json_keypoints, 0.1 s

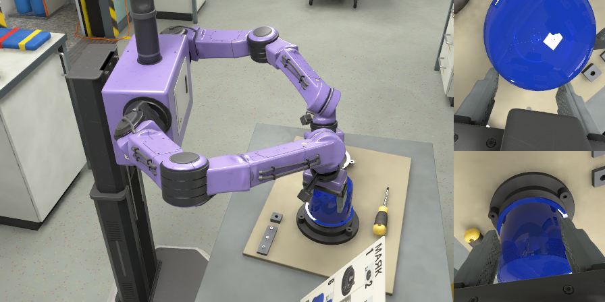R 526 -257 989, 10 22 -97, -92 39 -1, 72. L 531 -153 990, 8 -23 -97, -95 -31 0, 71. Base. Camera 388 -1187 1864, -9 79 -61, 100 9 -3
{"right": {"points": [513.9, -283.4, 1105.3, 568.6, -274.8, 989.3, 483.8, -238.4, 988.7]}, "left": {"points": [520.8, -124.8, 1105.9, 487.1, -167.1, 989.4, 573.9, -138.4, 989.8]}, "base": [0.0, 0.0, 0.000]}

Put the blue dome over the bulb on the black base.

{"right": {"points": [512.5, -280.3, 1089.4, 566.3, -268.4, 973.6, 482.4, -234.1, 973.5]}, "left": {"points": [518.3, -128.4, 1089.9, 485.1, -172.2, 974.2, 570.1, -145.0, 974.0]}}
